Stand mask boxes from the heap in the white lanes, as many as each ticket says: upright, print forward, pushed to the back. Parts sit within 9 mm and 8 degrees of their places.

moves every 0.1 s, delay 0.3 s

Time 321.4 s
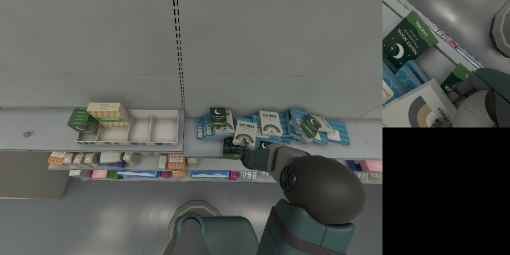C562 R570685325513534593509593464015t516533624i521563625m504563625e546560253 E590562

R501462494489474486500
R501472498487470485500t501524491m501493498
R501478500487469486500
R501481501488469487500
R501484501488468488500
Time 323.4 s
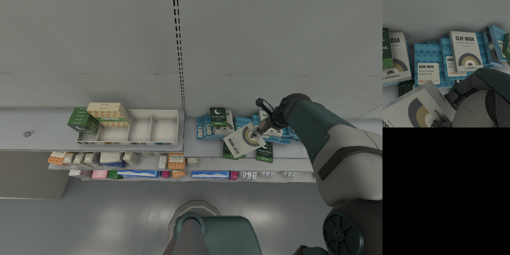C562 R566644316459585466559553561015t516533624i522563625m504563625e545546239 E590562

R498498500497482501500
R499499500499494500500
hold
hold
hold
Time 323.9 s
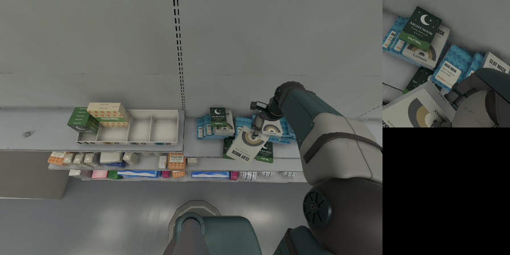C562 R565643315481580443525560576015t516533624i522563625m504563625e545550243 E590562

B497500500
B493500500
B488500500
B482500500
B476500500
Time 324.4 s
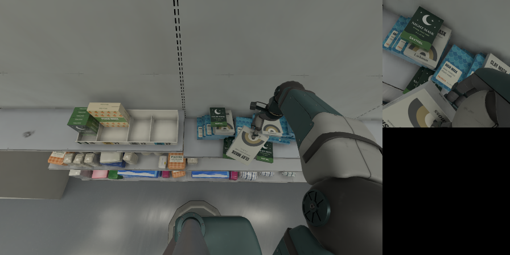C562 R564643315481580443525560576015t516533624i522563625m504563625e545550244 E590562

B472500500
B468500499
B463500499
B458500499
B454500500
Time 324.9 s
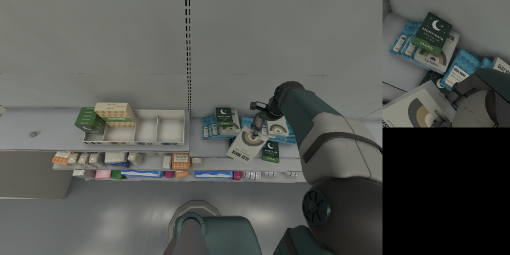C562 R565643315481580443525560576015t516533624i522563625m504563625e543550244 E590562

B450500500
B446500499
B442500499
B439500499
B437500499
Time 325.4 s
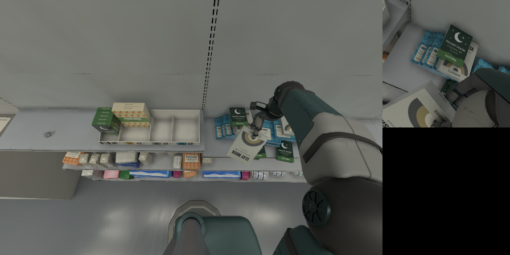C562 R564643315481580443525560576015t516533624i522563625m504563625e542550244 E590562

B434500499
B432500499
B430500499
B428500499
B427500499
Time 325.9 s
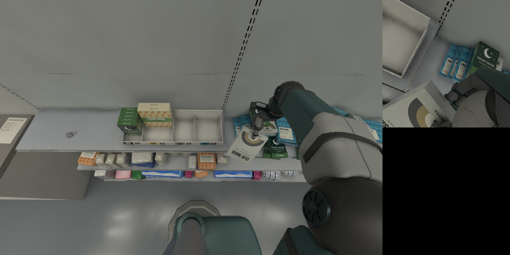C562 R564643315481580443525560576015t516533624i522563625m504563625e541550244 E590562

B426500499
B425500499
B426500499
B426500499
B426500499
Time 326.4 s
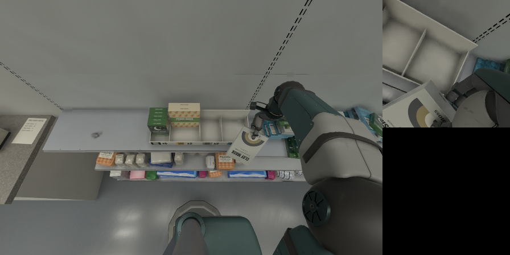C562 R564643315481580443525560576015t516533624i522563625m504563625e545550244 E590562

B427500499
B429500499
B430500499
B432500499
B435500499
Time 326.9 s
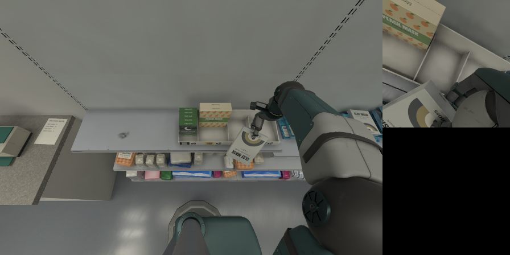C562 R565643315481580443525560576015t516533624i522563625m504563625e541550244 E590562

B438500500
B440500500
B444500499
B447500499
B452500499
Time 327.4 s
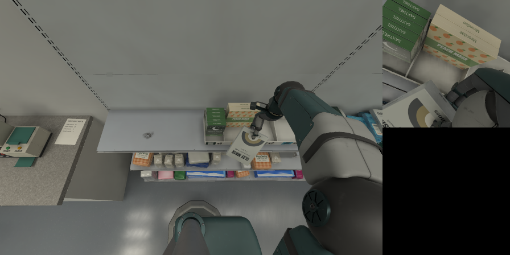C562 R565643315481580443525560576015t516533624i522563625m504563625e542550244 E590562

B456500499
B460500500
B464500500
B469500500
B474500500
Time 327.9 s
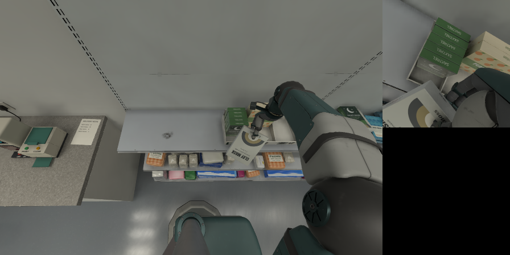C562 R565643315481580443525560576015t516533624i522563625m504563625e543550244 E590562

B480500500
B485500500
B490500500
B495500500
hold
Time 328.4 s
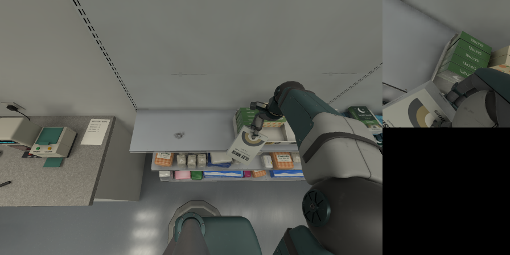C562 R565643315481580443525560576015t516533624i522563625m504563625e546550244 E590562

hold
hold
hold
R497501501500499500500
R486508505499493500500t501521492i499487496m500493497
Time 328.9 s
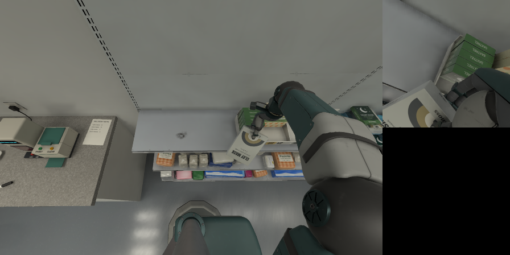C562 R564643315481580443525560576015t516533624i522563625m504563625e545550244 E590562

R472517511499487500500t500519493i499488497
R460526517499482500500t500518494i499489497m500494498
R452531520498479500500t500517494i499490496
R449533520498477501500t500516494m500495498
R451534520498478501500i499491497
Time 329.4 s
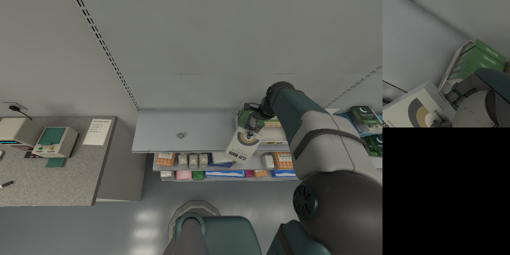C562 R558647318487580441517560578015t516533624i522563625m504563625e542552247 E590562

R462540523499484500500t500515495i499492498
R476546526500490500500
R488545526500495500500
R494540524
R497533518501500500500t500514496i500490497
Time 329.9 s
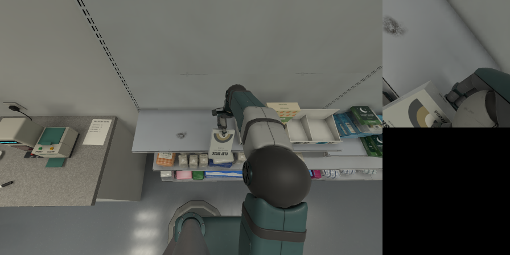C562 R534668331511578438486563576016t515533624i521563625m504563625e531572264 E590562

R498526511i500488496
R500516505
hold
hold
hold
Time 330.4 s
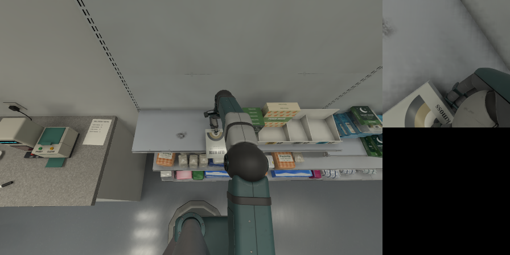C562 R530686340512577437483564575020t515531624i521567626m504565626e530591272 E590562

R501503502t500508498i500493499m500497499
R501503505503499500500t501500500i500499500m500500501
R500504508t500498500i500502500m500502500
R499503510t500497500i500503499m500504499
R498501512t500495499i500505499m500507498
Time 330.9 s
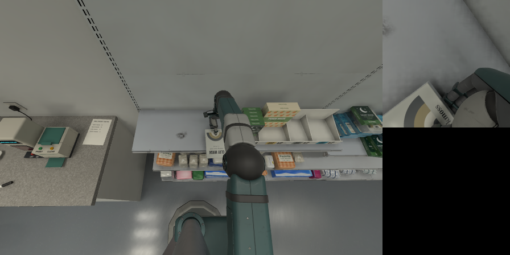C562 R530686341513576437483565574023t515529624i521568626m504566626e530593272 E590562

R498499512t500495499
R499492508m500503500
R500485504500499500500t500499500i500499500m500499500
R500476499
R500471493501496500500i500498500
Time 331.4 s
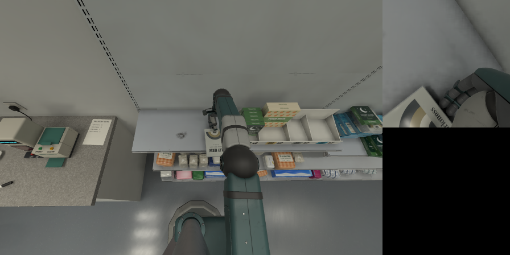C562 R529687346513578438483563576036t515523624i521573626m504573625e529600273 E590562

R500472480504485500500
R500477467505473500500
R499483459506467499500
R499488458507465499500
R499493461506465498500
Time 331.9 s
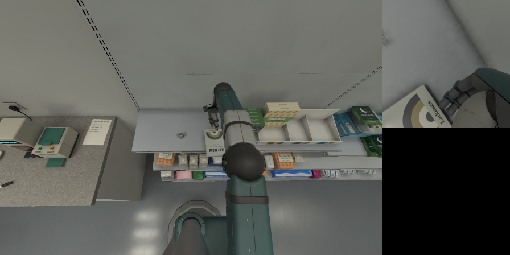C562 R530675341523580444470560574035t515521624i521572625m504572625e528578266 E590562

R499496465506465497500
R500500470506465496500
R500503474506465495500
R500505477506465494500
R501505478507465493500
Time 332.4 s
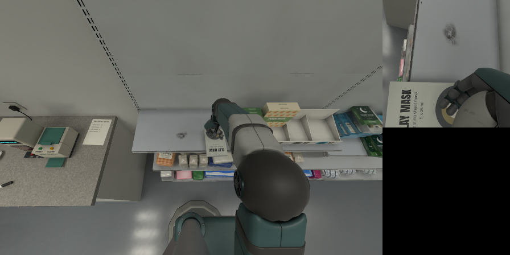C562 R530670323552583481431554548035t515521624i521572625m504572625e526554251 E590562

R501506478507466492500
R502506478507466491500
R503506478507466490500
R503507478507466489500
R503509479508467488500
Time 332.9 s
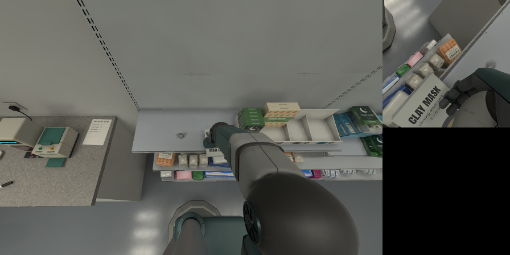C562 R531672313559575530420560505035t515521624i521572625m504572625e525546242 E590562

R504512480508467487500
R505518481508468486500
R505524483508469485500
R505526485507470484500
R505525488507473485500
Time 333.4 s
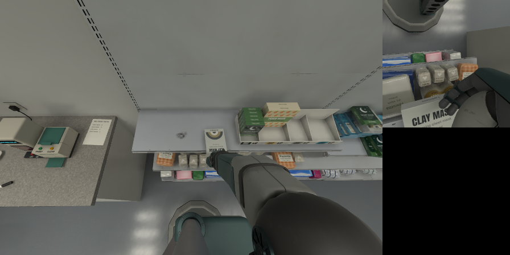C562 R532677303540556572444578471035t515521624i521572625m504572625e525544240 E590562

R504525494506479487500
R503523500504486491500
R502514502502493495500
hold
hold
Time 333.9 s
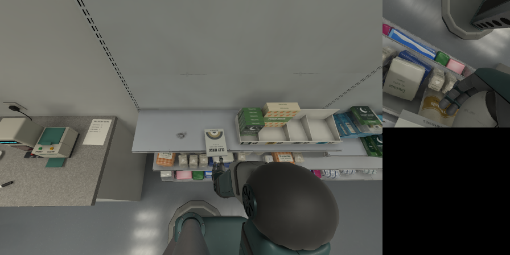C562 R533689298514539591481591463035t515522624i521572625m504572625e527554251 E590562

hold
R500499509
R500499519
R500499522
R500500521
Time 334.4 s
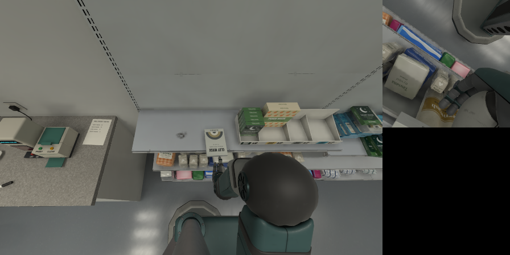C562 R533692298510537592487593464035t515522624i521572625m504572625e528557254 E590562

R499500519
R499499517
R499499510
R500500503
hold
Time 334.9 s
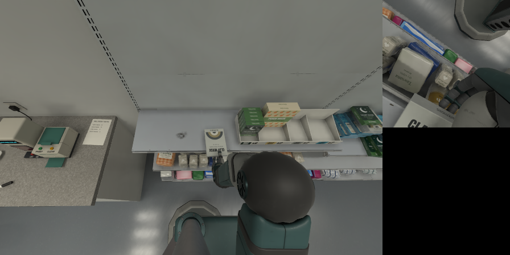C562 R533692309510537592487592464035t515522624i521572625m504572625e527559255 E590562

hold
Rt500504500i500495500m500495500
hold
Ri500494500m500495500
Rt500503501i500494500m500499500
Rt500503501i500494500
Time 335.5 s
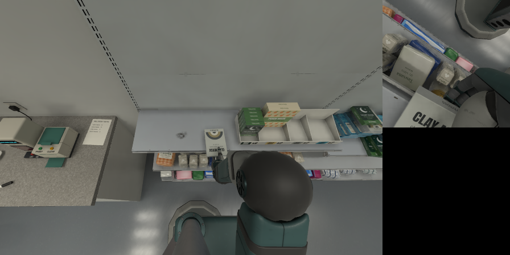C562 R533692312510537592487592464031t515523624i521569626m504569625e527559255 E590562

Rt500504500i500499500m500501500
Rt500506500
Rt500506500
Rt500505500
Rt501508497i499490497m500496498
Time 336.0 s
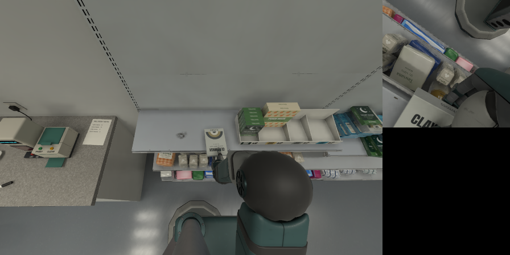C562 R533692312510537592487592464023t515528625i521564626m504568625e527559255 E590562

Rt502517494i499484495m501492498
Rt502524490i499479493m501490497
R500497499499501501500i499481493
R499482498493503502500t503525490
R498467497486506504500
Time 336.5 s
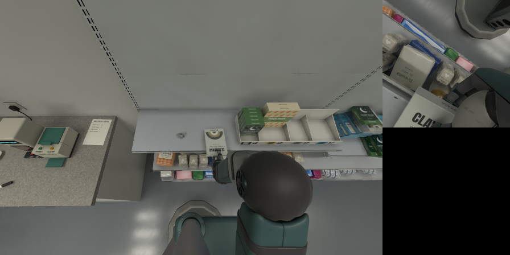C562 R533692312510537592487593464017t515532624i521563625m504566625e527559255 E590562

R498465498483516508500
R497469502484527511500
R496474506485533511500
R497477507486536510500
R497478507488537508500
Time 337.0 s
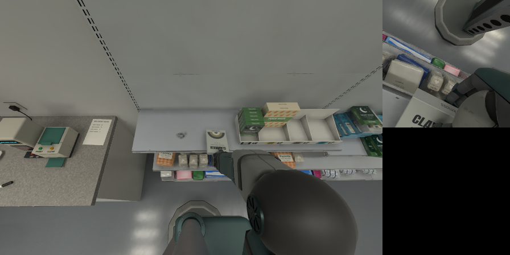C562 R533680311521556580472582451016t514533624i521563625m505566625e527549246 E590562

R497478506490538507500
R498479506494538505500
R499479507497539505500
R499480507499539504500
R500480506499539504500
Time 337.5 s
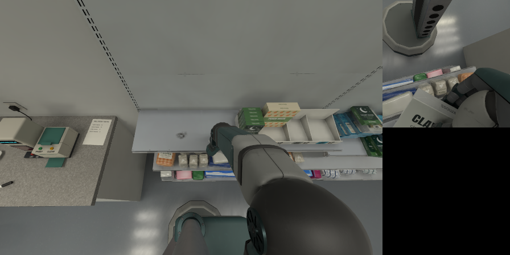C562 R532669312552576539430564469016t514533624i521562625m505565625e525546243 E590562

R500480506500539504500
R501480506501539504500
R502480505502538504500t505524490
R502480505504538504500
R502481504509537505500
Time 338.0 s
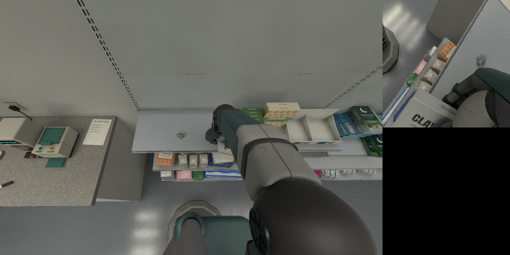C562 R532657314557581490424557531016t514533624i521562625m505565625e526546242 E590562

R503482502514536506500
R503482500517534508500
R503482499520532509500
R503482500521531511500
R504482499521530513500
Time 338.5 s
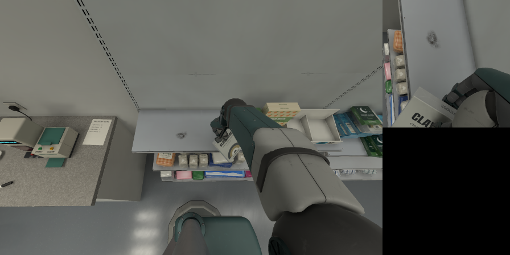C562 R532648315536590474453541578016t515533624i521562625m505565625e528541236 E590562

R504484499520527514500
R503486499518523513500
R502492499511513508500
R501497499504505503500
hold
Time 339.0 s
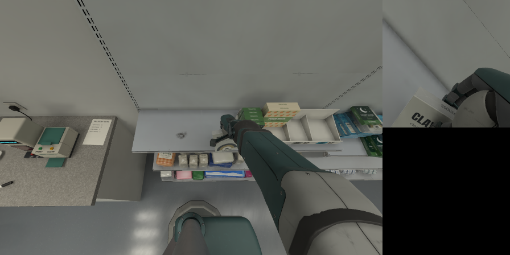C562 R533639317503600502504498600016t515533624i521562625m505565625e529532218 E590562

hold
hold
hold
R501499500
R501500500
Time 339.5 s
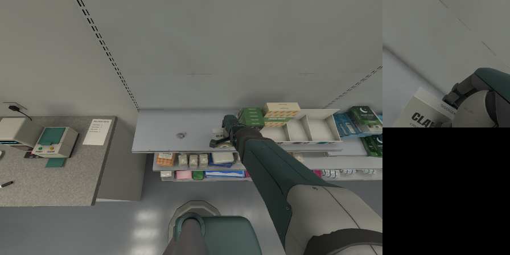C562 R533638316500600506508494599016t515533624i521562625m505565625e529531216 E590562

hold
hold
hold
B502500500
B507500500
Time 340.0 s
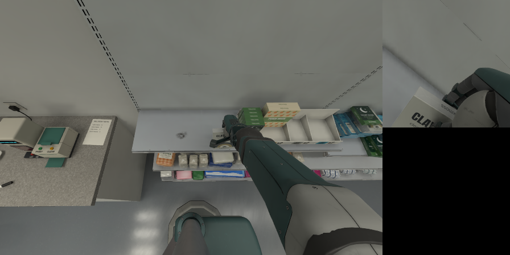C562 R533639316500600506508494600016t515533624i521562625m505565625e529531216 E590562

B515500500
B524500500
B532500500
B538500500
B545500499
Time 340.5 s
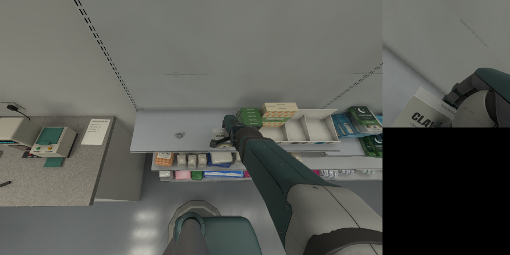C562 R533639316500600506508494600016t515533624i521562625m505565625e530531217 E590562

B551500499
B557500500
B561500500
B564500500
B568500500
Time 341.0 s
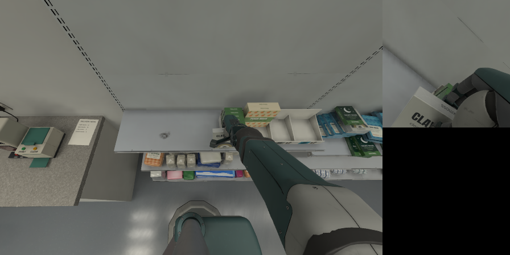C562 R533639316500600506508494600016t515533624i521562625m505565625e526531217 E590562

B570500500
B571500500
B570500499
B570500499
B569500500
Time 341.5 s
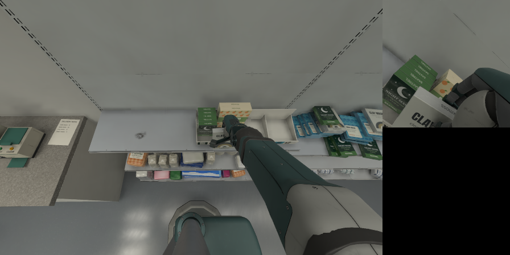C562 R533639316500600506508494600016t515533624i521562625m505565625e529532217 E590562

B566500500
B562500500
B558500500
B553500500
B547500500
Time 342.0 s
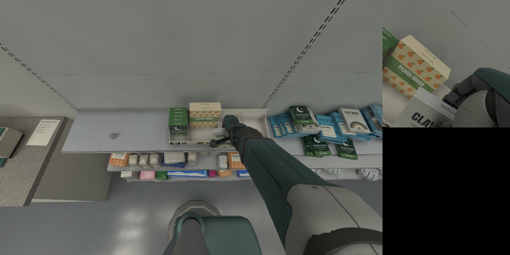C562 R533639316500600506508495600016t515533624i521562625m505565625e525532217 E590562

B540500500
B533500500
B525500499
B517500500
B510500500
